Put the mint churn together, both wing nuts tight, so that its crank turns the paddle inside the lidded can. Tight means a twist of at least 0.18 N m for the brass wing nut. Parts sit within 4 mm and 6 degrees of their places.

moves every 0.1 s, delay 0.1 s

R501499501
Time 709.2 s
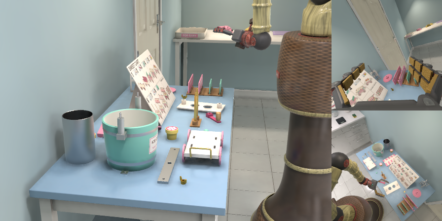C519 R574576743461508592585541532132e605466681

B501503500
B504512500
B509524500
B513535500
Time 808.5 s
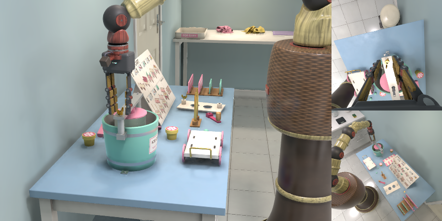C519 R464605562500600500403500526038e551492605

R502498502500444500500
R502498502500444500500
R501498502500444500500
R501498502500444499500
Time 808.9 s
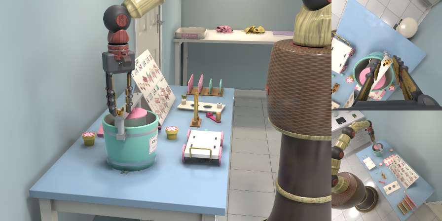C519 R464605562500600500414500448038e551492605

R502498501500444499500
R502498501500444500500
R502497501500444500500
R502497502500444500500
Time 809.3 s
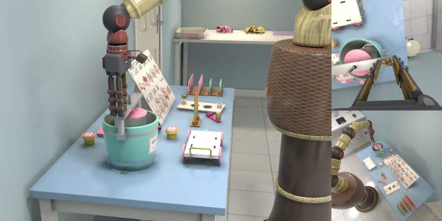C519 R463605562500600501478501403038e551493605

R501497502500444500500
R501498502500444500500
R501498501500444500500
R502498501500444500500
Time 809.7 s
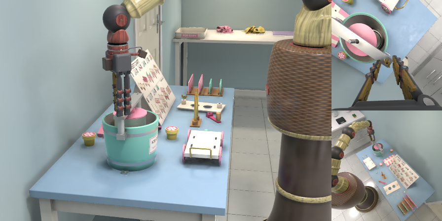C519 R463605562500600501555501416038e551493605

R502498501500444500500
R502497501500444500500
R501498501500444499500
R501498501500444500500
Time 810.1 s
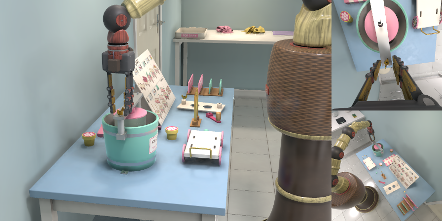C519 R463605562500600501598500481038e551493605

R502499501500444500500
R502497501500444500500
R502497501500444500500
R502497501500444500500
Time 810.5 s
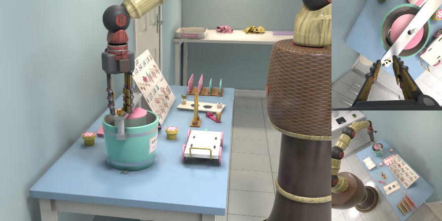C519 R463605562500600501582500557038e551493605

R502498501500444500500
R502498501500444500500
R502498501500444500500
R502498501500447500500
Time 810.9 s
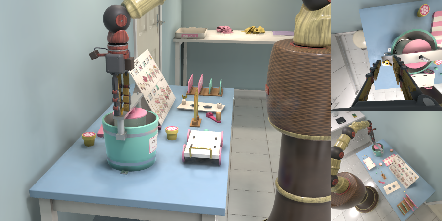C519 R463605562500600501516499599038e551493605

R502497501500466500500
R502498502500487500500
hold
R502498502
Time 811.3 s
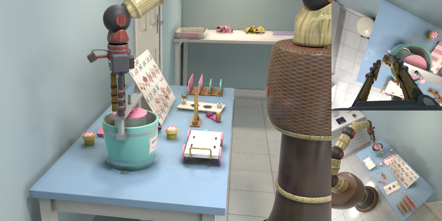C519 R463605562500600501476499597038e551493605

hold
hold
R502498501500500500462
hold
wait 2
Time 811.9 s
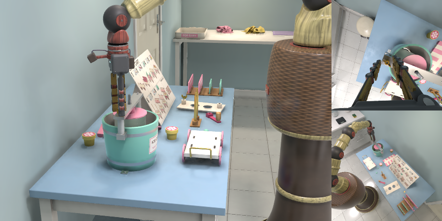C519 R463605562500600501476499597038e551493605

hold
hold
hold
hold
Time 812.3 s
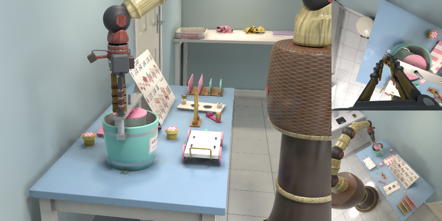C519 R463605562500600501476499597017e551493605

hold
hold
R501497501499512500500
R501497501499534500500
